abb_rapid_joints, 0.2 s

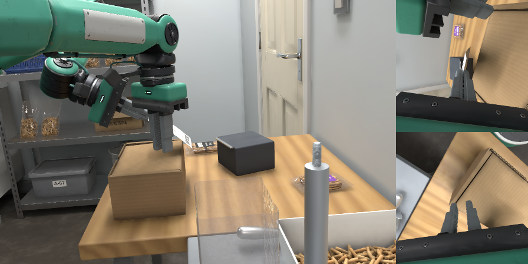R joints 107 24 -106 84 -73 84 13, 646 -99 928, -1 0 -100, -70 72 1, 16. L joints 110 18 -112 119 39 -84 22, 613 17 960, 87 2 -49, -49 0 -87, 0. Torso joints 514. Base. Camera 700 -820 1146, 2 96 -26, 100 -4 -7
T_ROB_R: MoveAbsJ [106.9,24.2,-105.7,84.5,-73.4,83.7,12.8], vmax, fine, tool0;
T_ROB_R: g_MoveTo 15.9;
T_ROB_L: MoveAbsJ [110.5,18.3,-112.3,118.6,39.5,-83.8,21.6], vmax, fine, tool0;
T_ROB_L: g_MoveTo 0.0;
Set_torso [514.3];
Set_base [0.0,0.0,0.0];

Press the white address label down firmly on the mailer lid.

T_ROB_L: MoveAbsJ [109.7,16.4,-112.6,122.2,35.9,-87.2,24.9], vmax, fine, tool0;
Set_base [0.2,0.1,0.0];
